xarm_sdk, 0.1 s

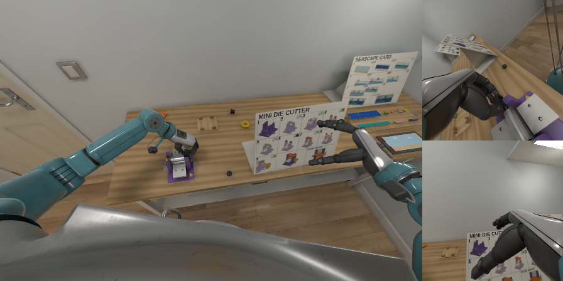R 367 -245 1210, 41 65 -64, 91 -22 35, 96, tips 15 -12 123, 21 106 124, 4 106 125. L 410 163 984, -2 6 -100, -29 96 6, 18, tips 14 -29 124, 23 -62 125, 6 -62 125. Base. Camera 92 11 1552, 57 9 -82, 15 -99 0
right.set_servo_cartesian([367.5, -244.9, 1209.8, 151.2, -42.7, 96.8])
right.set_gripper_position(850)
right.move_thumb(15.0, -12.0, 123.1)
right.move_index(21.2, 105.6, 124.3)
right.move_middle(4.0, 106.3, 125.3)
left.set_servo_cartesian([409.6, 163.4, 983.7, 176.3, -0.3, -163.3])
left.set_gripper_position(162)
left.move_thumb(14.4, -29.0, 123.9)
left.move_index(23.4, -62.3, 125.3)
left.move_middle(5.8, -62.4, 125.0)
base.move(0.0, 0.0, 0.0)

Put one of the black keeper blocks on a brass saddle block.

right.set_servo_cartesian([367.6, -244.9, 1209.8, 151.3, -42.7, 96.8])
left.set_servo_cartesian([409.5, 165.1, 979.7, 179.6, -0.2, -163.3])
left.set_gripper_position(32)
left.move_thumb(17.1, -58.0, 112.9)
left.move_index(21.1, -46.5, 119.4)
left.move_middle(5.3, -48.6, 118.9)
base.move(0.3, -0.1, 0.0)
